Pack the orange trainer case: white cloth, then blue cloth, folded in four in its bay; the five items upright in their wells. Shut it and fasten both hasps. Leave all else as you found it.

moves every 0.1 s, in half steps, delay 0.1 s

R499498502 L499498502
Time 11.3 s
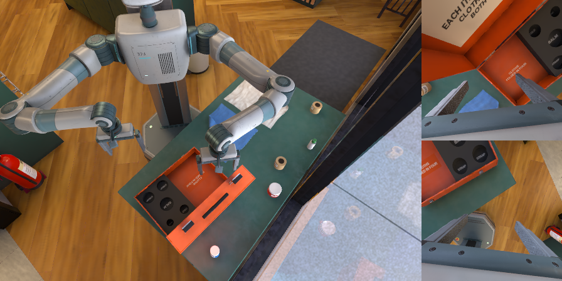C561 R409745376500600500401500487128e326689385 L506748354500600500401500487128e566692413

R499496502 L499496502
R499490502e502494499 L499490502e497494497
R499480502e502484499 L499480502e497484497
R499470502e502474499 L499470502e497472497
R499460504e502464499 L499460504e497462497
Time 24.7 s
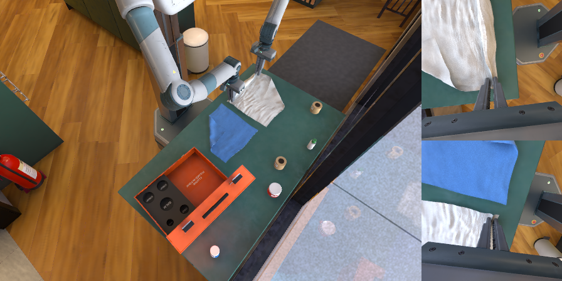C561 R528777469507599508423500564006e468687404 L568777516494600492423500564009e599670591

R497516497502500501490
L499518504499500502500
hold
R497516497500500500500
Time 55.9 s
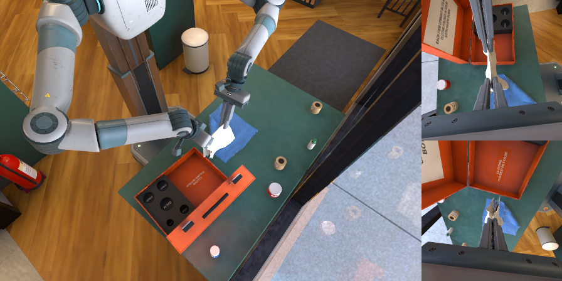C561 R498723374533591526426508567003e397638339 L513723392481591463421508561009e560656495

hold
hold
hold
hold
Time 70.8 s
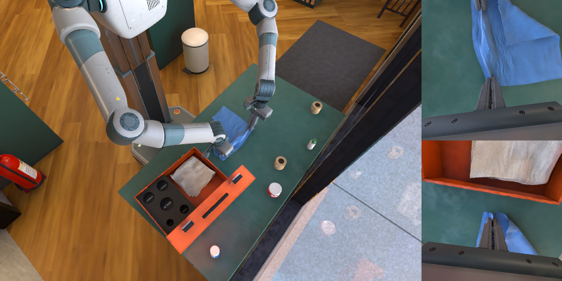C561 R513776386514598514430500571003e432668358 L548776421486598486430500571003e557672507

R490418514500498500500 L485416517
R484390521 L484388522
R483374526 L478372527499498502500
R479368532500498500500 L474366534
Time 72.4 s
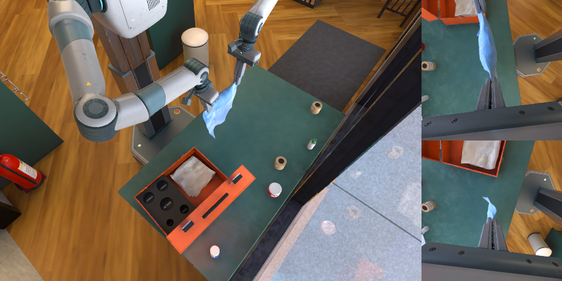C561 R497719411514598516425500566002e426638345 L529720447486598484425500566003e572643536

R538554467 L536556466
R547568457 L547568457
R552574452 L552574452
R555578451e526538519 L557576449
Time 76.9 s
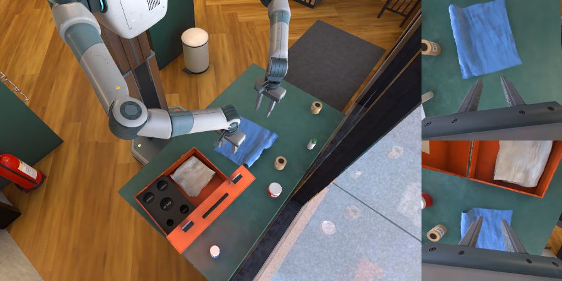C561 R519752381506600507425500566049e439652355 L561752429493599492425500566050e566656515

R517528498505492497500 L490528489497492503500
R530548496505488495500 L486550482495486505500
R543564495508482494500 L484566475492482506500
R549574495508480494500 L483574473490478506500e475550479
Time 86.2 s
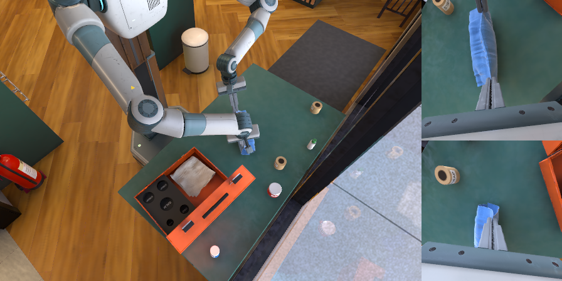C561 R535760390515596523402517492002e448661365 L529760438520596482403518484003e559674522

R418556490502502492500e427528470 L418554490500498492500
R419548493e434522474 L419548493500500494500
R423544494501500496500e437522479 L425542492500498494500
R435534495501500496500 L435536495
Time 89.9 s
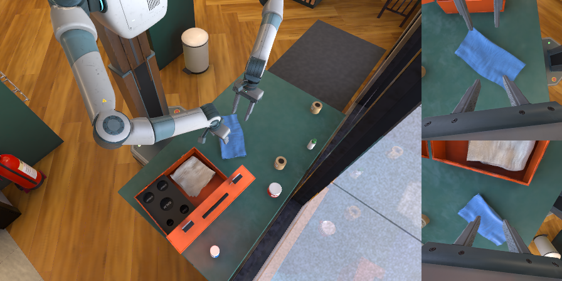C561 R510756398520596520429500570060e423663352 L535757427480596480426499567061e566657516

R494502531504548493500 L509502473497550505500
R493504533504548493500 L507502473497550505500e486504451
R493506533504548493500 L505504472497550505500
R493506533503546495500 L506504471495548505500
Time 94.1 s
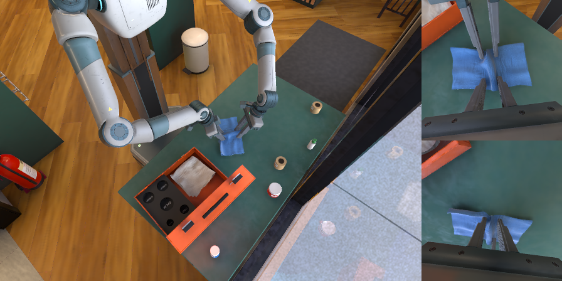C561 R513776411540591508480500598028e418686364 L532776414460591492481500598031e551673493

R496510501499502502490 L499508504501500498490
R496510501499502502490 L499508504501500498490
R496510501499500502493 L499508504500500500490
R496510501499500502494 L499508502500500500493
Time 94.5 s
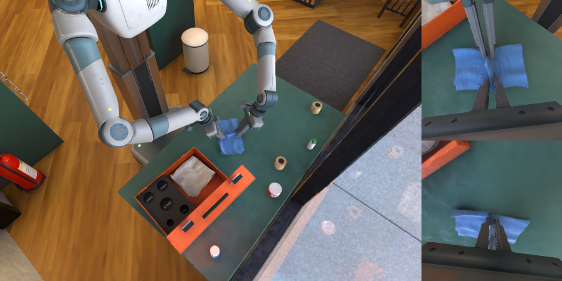C561 R513776411540591508481500598009e418687364 L532776414460591492481500598014e551673494

R496510499 L499508502500500500493
L501508502500500500494
L501508502501500498494
L501508504501500498494
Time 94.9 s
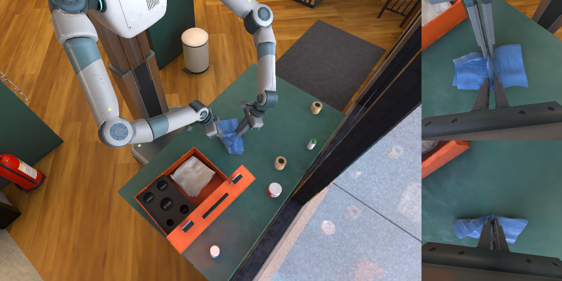C561 R513776411541591508481500598006e418687364 L532776414459591492481500598012e551673493

hold
hold
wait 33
R495496497499500502500e506490493 L499496502500498500500
R495480495499498502500 L498480499
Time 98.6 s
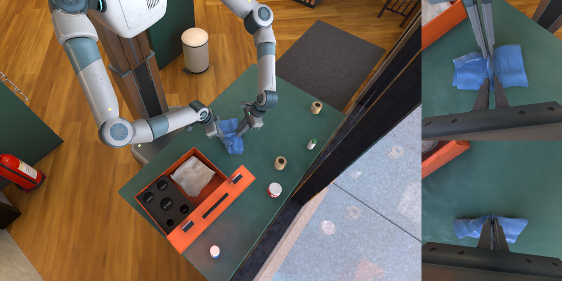C561 R513776411541591508481500598006e418687364 L532776414460591492481500598012e551673493

R493448488499496502490 L495450495500496500500e521468508
R492414485499494502500 L494418490498494499500e532448511
R487390480500492500500 L489392489498492499500
R484382475500492500500 L485382486500492500500
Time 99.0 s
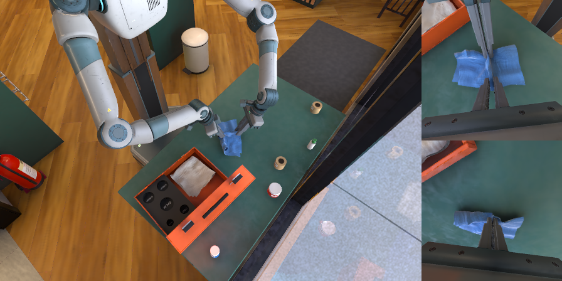C561 R513770409540591509479500598003e417682361 L532770413460591491479500598012e554669495

R477384461498488499500 L478382473500488500500
R473388445496482499500 L470388459498482499500
R463398422496474499500e453402438 L458394439497470497500e512444478
R456406403494468498500e439396440 L447400419495462497500e507446467
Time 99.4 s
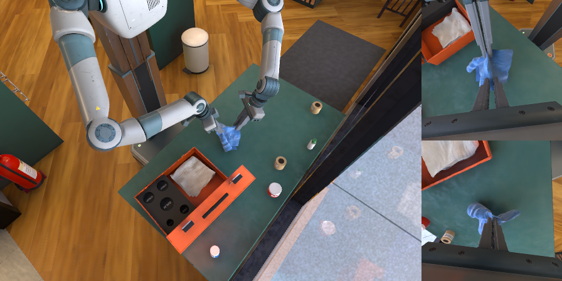C561 R510751404540591510473501596003e414671353 L528752409461591488473501596012e559660496

R449416389492466498500e426396445 L437408404493454496500e497450451
R445424382492464498500 L431418394491452495500e485458440
R445438380493466496500 L430434390491456495500e472468426
R448450378493470496500 L435448389491462495500e463478422
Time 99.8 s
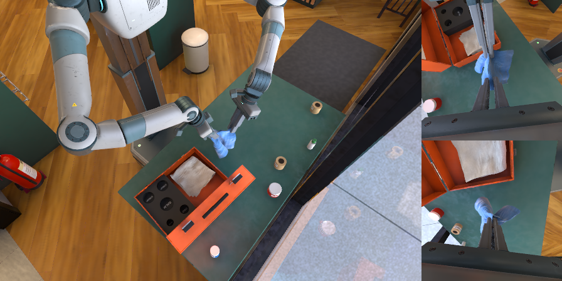C561 R503738387539591514457505590003e402655343 L520738395467592477452505588012e560651490

R452464379493478496500 L441466389491470495500e453488415
R455476382491484495500 L445478390489476495500e445496413
R459488383491488494500 L449490391491482495500e437502412
R460496386491492494500 L451496391491484494500
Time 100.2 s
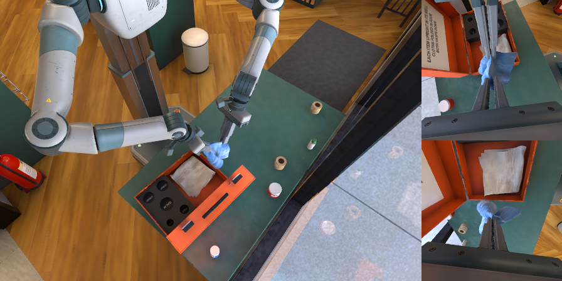C561 R495731367539591516445509583003e390645340 L510731377474591468437510577012e553648477

R458500385491492494500 L453500390491484494500
R458502385491494494500 L454504392491484494500
R462506388491492494500 L461512398491484494500
R466514396491494494500 L468522411491486494500
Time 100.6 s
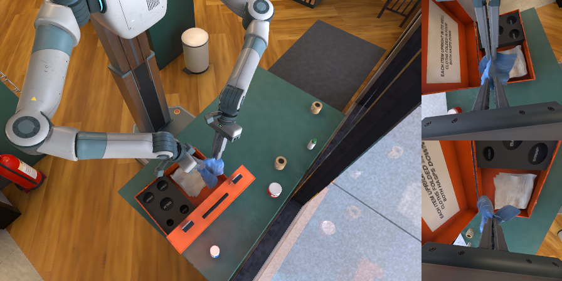C561 R489731348541590514441514580003e380643339 L503731359480590462431515571012e542649463

R480534420 L479542438
R490554452 L487558472e448538471
R485568494 L481568509e472540495
R472572526 L469568537e491538510
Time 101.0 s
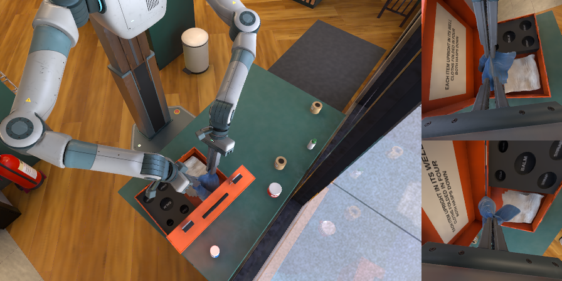C561 R485736334543589513440518578003e377645340 L498737347485590458427518566012e530653455

R454570548 L456566555e500538516
R445566558 L448564561
R440564562 L444564562
R440566562 L444564562
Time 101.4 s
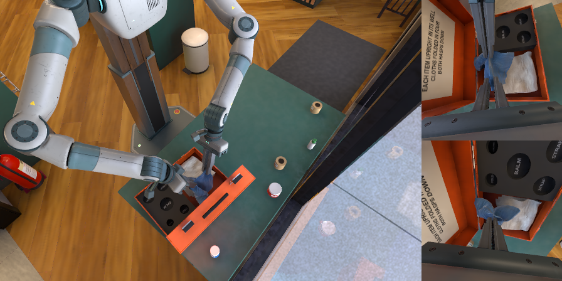C561 R480747339543589512440519577003e374649342 L493748352485589457427519566012e530659457

R442566563e472522511 L446564562
R444564563499498502500 L447562565
R446560562503496503500 L450556563503502503500
R447552558505496505500 L451552559507504506500
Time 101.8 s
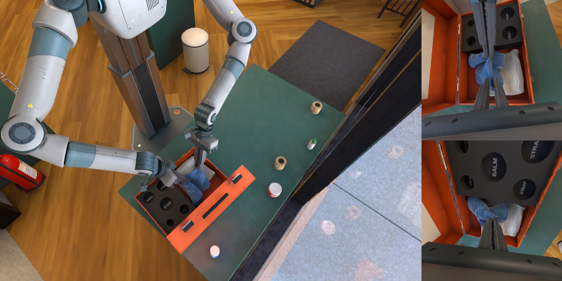C561 R470758348543589512440519577003e369653343 L484759361485589457427519566012e530666461

R453544552507496506500 L458542549509504506500
R462532540506496508500 L467532539507504506500e491516504
R477520525 L479518525
hold
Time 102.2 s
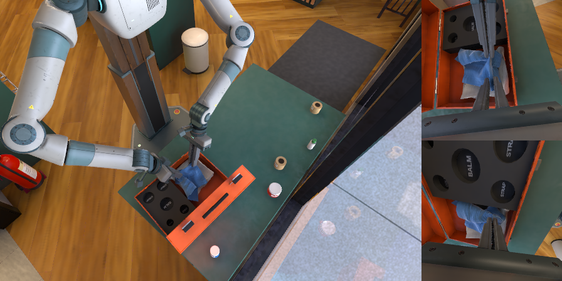C561 R463766356541590515437515577003e366656345 L477766369482590461428515568012e529671463

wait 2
R497498503
hold
R501494498498500499500 L504494499
R508488492497502497500 L512486493499498498500
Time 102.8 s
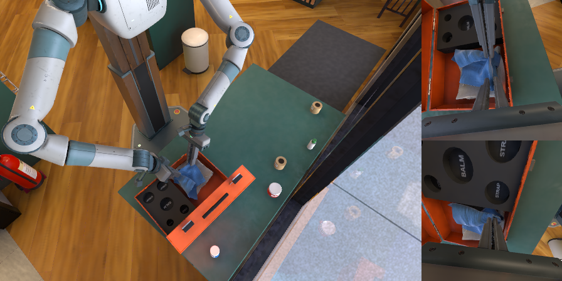C561 R462767358539591517437513576003e367656345 L475768371481590461428514568012e529672463

R520476479495502497500 L524476482497498497500
R535462464493504494500 L536462466493496494500
R544452454491504494500 L545452456492496492500
R546446452 L548448453
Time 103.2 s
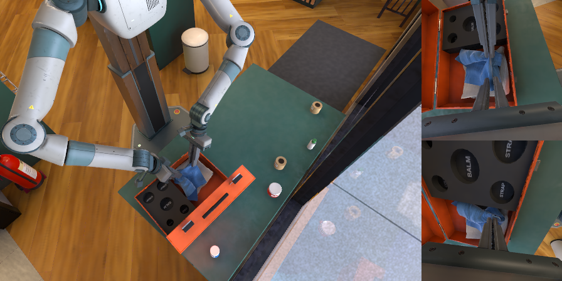C561 R465764354541590514438516577003e367655345 L479764367483590459427516567012e530669462

R546444452 L547446455
R544444454 L545446456
R545444456e535478487 L544444458
R543444456 L544444458
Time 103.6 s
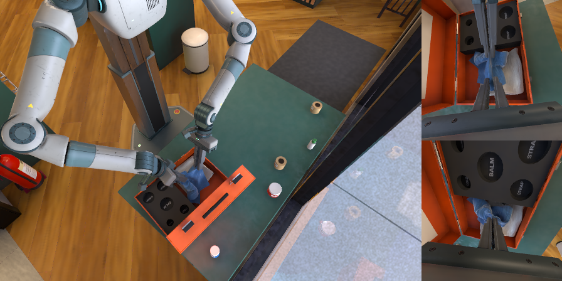C561 R471757347543590512439519577003e369653343 L485757360485589458427519566012e530665460

R543444456 L544444458
R543444456 L544444458e492466475
R543444458 L543446458e488466476
R543444458 L543444458
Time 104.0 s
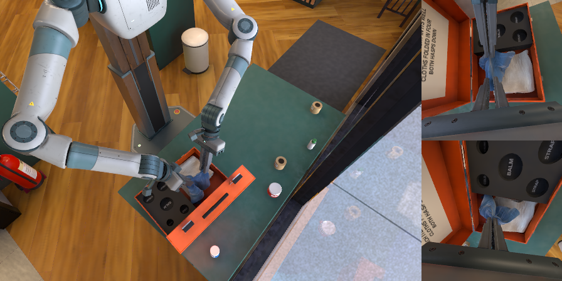C561 R478749340543590512439519577003e374649342 L492749353485589458427519566012e530660457

R535438464 L536438466
R525430478 L525430478
R511430490 L513428491
R499438502 L501438502
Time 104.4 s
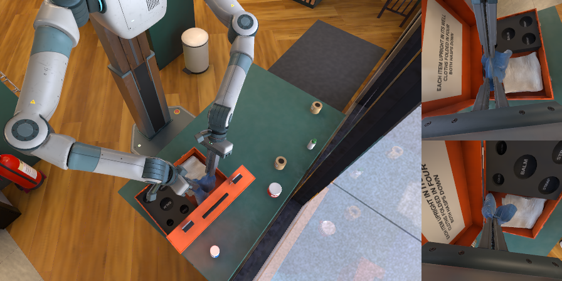C561 R484740334543590512439519577003e378646340 L498740347485589458427519566012e530654455

R494456507 L497456510
L495474509
L498488506
hold
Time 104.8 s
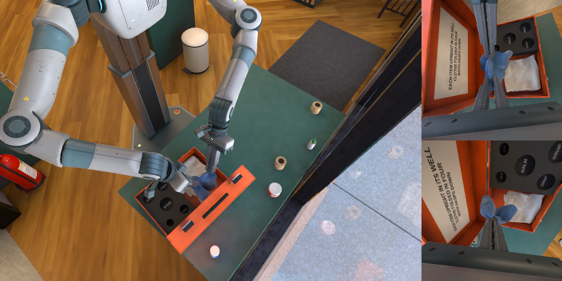C561 R484732334543589512439519577003e376643340 L498732347485589457427519566012e532650455

hold
hold
R499496504
hold
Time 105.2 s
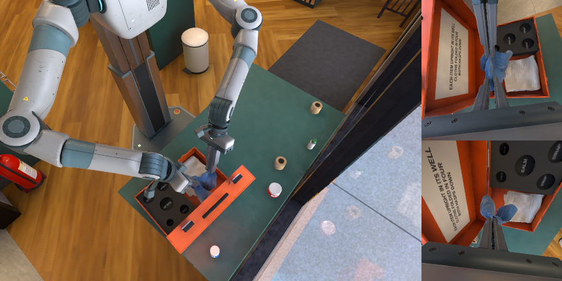C561 R484732334543589512439519577003e376643340 L498732347485589457427519566012e532650455

hold
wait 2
R502498515500500500500 L504498518501500502500
R508496533501500502500 L510496534501502502500
R516494564505500503500 L520494563505506503500e544494537
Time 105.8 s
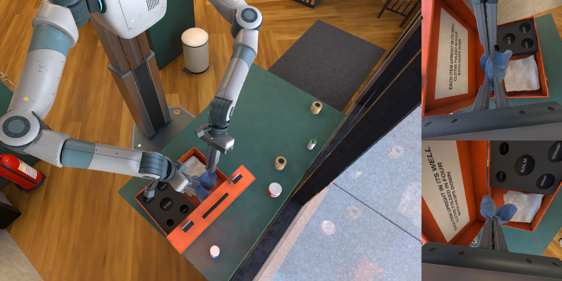C561 R484732334543589512439519577003e376643340 L498732347485589458427519566012e532650455

R526492594507502506500 L529492593507508506500e565490557
R534490621508502508500 L538492620509512506500e581490578
R540490637508502508500 L544492638510512509500e587490592
R541492646510500509500e569506498 L548492645512514509500e584492602
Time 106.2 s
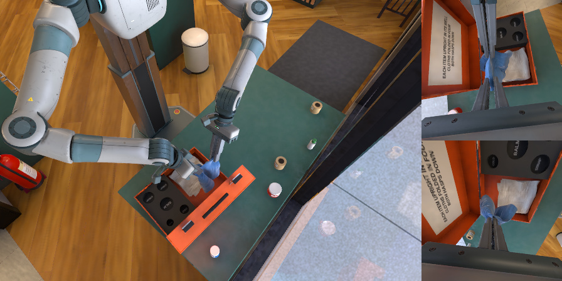C561 R488731348540590515439514578003e380643340 L503731361481590461430515569012e542648463

R543494646510500509500 L550494644511514511500e578494604
R544498638510502509500 L550498636510516509500
R544502630509506506500 L552502628509518506500
R546504622507510506500 L554506622509518505500
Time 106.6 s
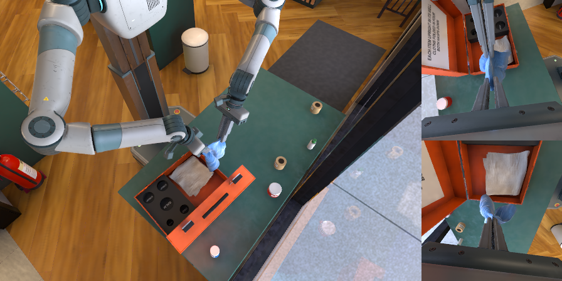C561 R496730371536591519440507579003e390644340 L510731383474591468434508575012e555647480

R547508618507510504500 L556506616507518504500
R548510614505512503500 L558508615507518504500e539500587
R548512612505512503500 L559512611507518504500e535498586
R550516607503510503500 L559520603507518504500
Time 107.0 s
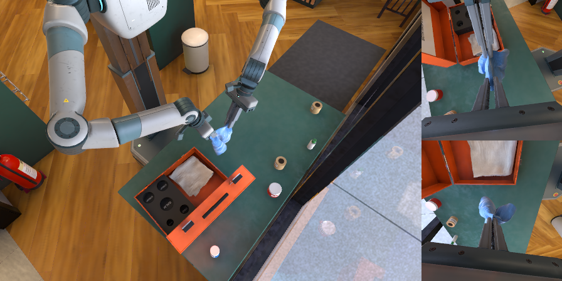C561 R504732391535591520445503583003e406650343 L520732403468591474443503582012e564647499

R549524594503510503500 L558528592505514503500
R548538577e578538533 L554542575
R542548559 L548550559
R528556549 L532554550
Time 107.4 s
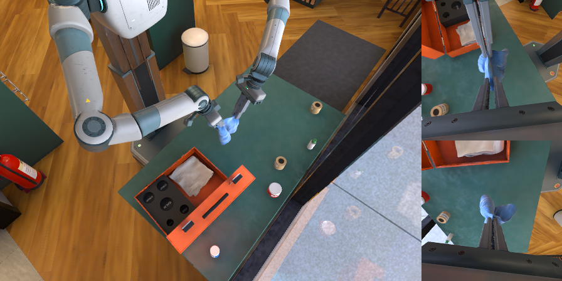C561 R513737405535591520448501586003e418656348 L529738415465591478448500585012e567649509

R510556546 L512554549
R491552547 L493550550501502498500
R478548550 L480546551
R474548543 L478548542e497522520
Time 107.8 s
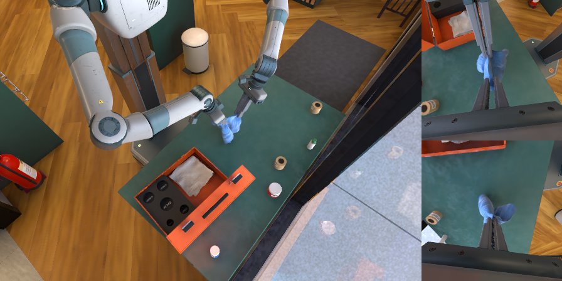C561 R514745411535591520449501586003e422662351 L530745422465591479448500586012e567653514

R477552533 L482550528
R492556508 L496554507
R504560486 L508556486
R514560471 L516558473
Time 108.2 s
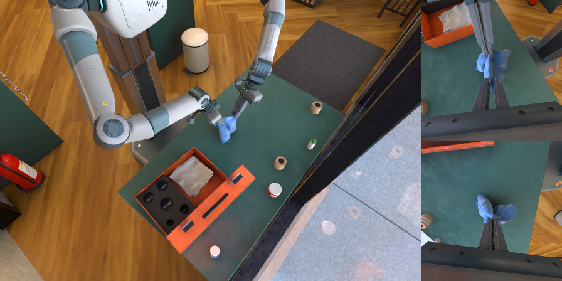C561 R512754416535591520448501586003e422669354 L528755425465591479449500586012e566658516

R515560467 L516558471
R512558472e511514511 L515556475
R508558477500500500500e511516513 L512556480
R507558483 L508556486
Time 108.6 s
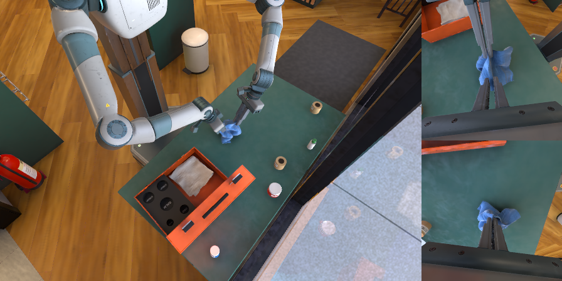C561 R514763411535591521448500586003e422672356 L530763421464591479449500586012e563663512

R506558487 L505556489
R503552488 L505550491
R503544490 L504542493
R500528494 L503526497
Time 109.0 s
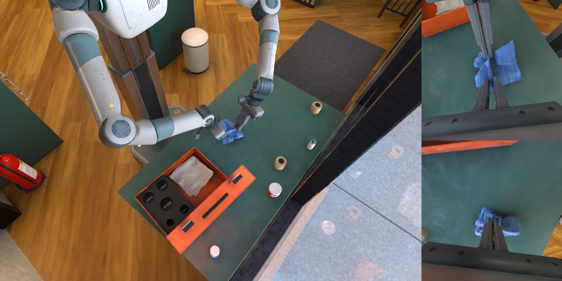C561 R516772409535591521448500586003e423676359 L532773419465591479449500586012e558670507

R499516498
hold
hold
hold
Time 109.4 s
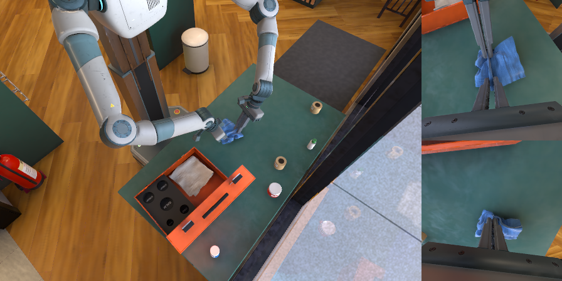C561 R516774409536591521448500586003e423676359 L532775419465591479449500586012e558671507

R496506499499500502523 L500500500500500500518
hold
R496504499
hold
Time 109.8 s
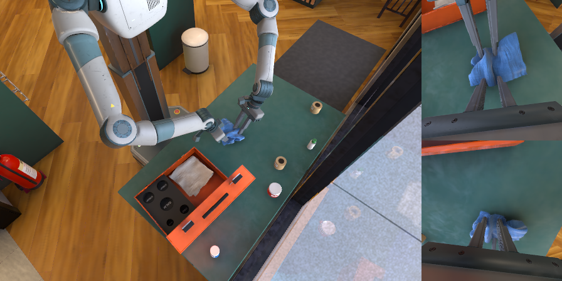C561 R516775408535591521449500586026e423677360 L532775418465591479449500586030e557671507

R498492501 L498490501e502494492
R498482499 L498482501e507484498
R496466499 L499466504
R494448500 L500448506
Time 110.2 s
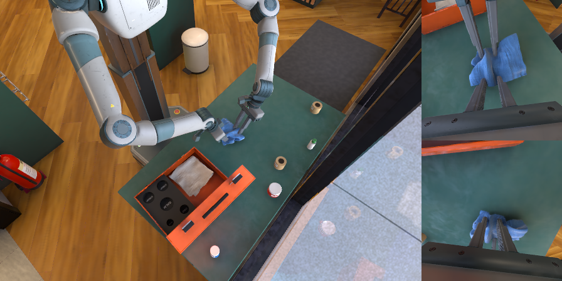C561 R515773408535591521449500586026e423676359 L532773419465591479449500586030e559669507

R485436508500500500519 L500436516500500500515
R471434521 L495432534
R458440534499500502500 L488440553501500498500
R448448548e483484485 L484448568
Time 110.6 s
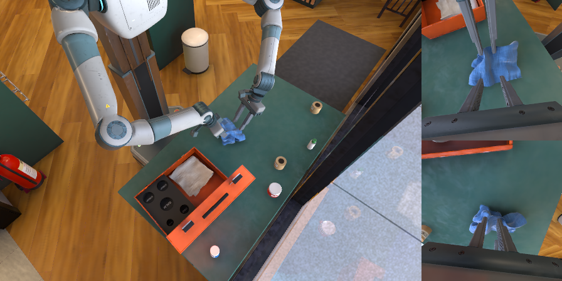C561 R513764410535591521449500586026e421673356 L532764421465591479448500586045e562664510

R450460549 L482460568
R456472540 L484470558
R470482527 L487482540502500501500
hold
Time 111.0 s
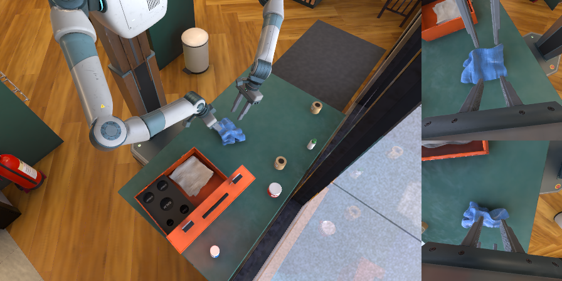C561 R506758416534592520449500586045e418671354 L530758431466592479448501586045e566659520

R492496506
hold
hold
hold
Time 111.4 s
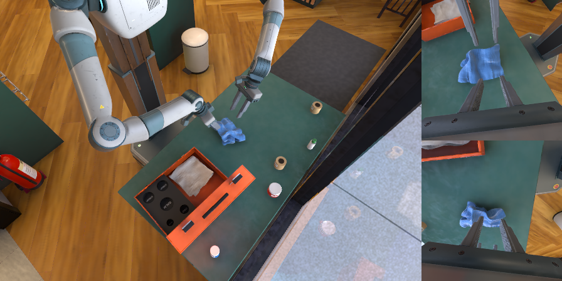C561 R504757417534592521449500586045e417671354 L529758433466592479448500586045e566658522

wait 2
R502506507500500500491 L492508500500500500491
R507516512 L484518498
R515532521 L474534495499500502500e489520480
R518544524501500498500 L467544493
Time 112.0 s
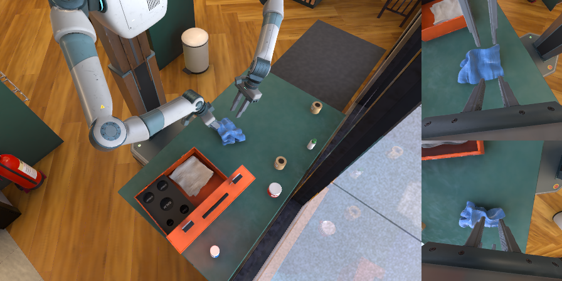C561 R505758418534592521449500586036e418672355 L528759433466592479448500586036e566659522

R513550520 L465548491
R501552511 L468546489
R489548501 L472544490
R481544493 L474542489498500499500
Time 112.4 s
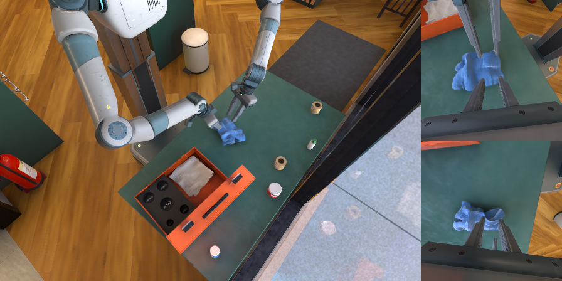C561 R507766421534592521449500586036e420677358 L524766431465591479448499586036e564664518

R480540490 L478540490
R482538491 L481538493
R486534496 L485534494
R492528498 L491528495
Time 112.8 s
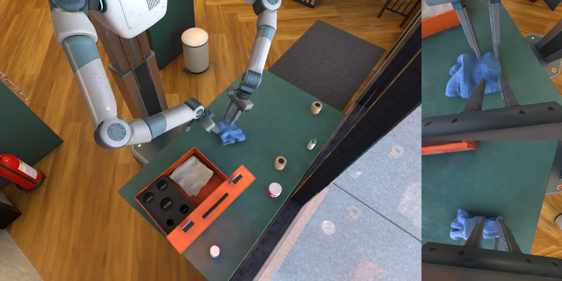C561 R505773420535591521449500586036e417680360 L520773429465591479448500586036e561668515

R496518499 L494518498
hold
hold
R499504502500500500490 L499508502502500501490
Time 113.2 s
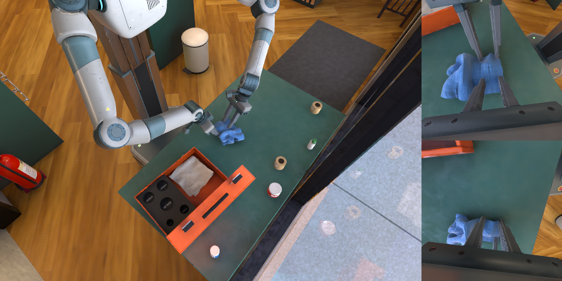C561 R504776419535591521448500586036e416682360 L519776429465591478448501586036e560671514

R499504502500500500490e509496498 L499508502502500501490
R499504502500500500490e509496498 L499508504502500501490
R499504502500500500490e508498500 L499508504500500500490
R500504500499500502490 L498508506500500500492
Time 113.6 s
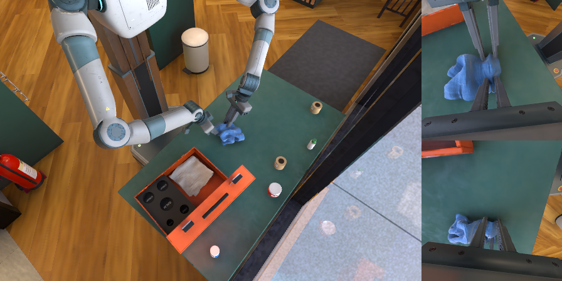C561 R504776420535591521448500586017e417681360 L519776428465591478448500586016e560671514

R500504500499500502492 L497508505500500500492
R499504502500500500493 L497508505502500499495
R497504503500500500500
hold
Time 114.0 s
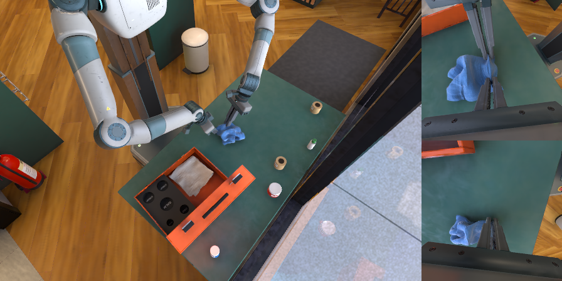C561 R504776419535591521448500586006e417681360 L519776428465591478448501585003e560671515

hold
hold
hold
hold
L498508506
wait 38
R499492502 L499496504
R500478500 L499482502
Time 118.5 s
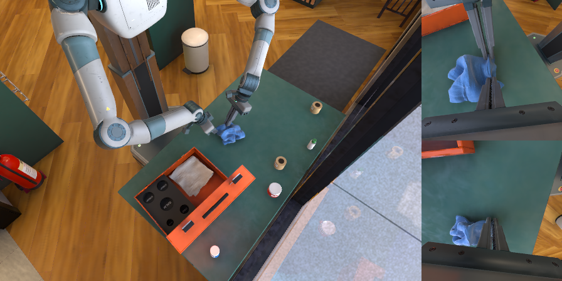C561 R504776419535591521448500586006e417681360 L519776428465591478448501586003e560671514

R503448495500498500500 L502454499502498501500e515470498
R508420488500496500500 L506424491500496500500e522454502
R508400486500494500500 L507400489e528442505
R507390483500494500500 L508390488500494500500e528438505
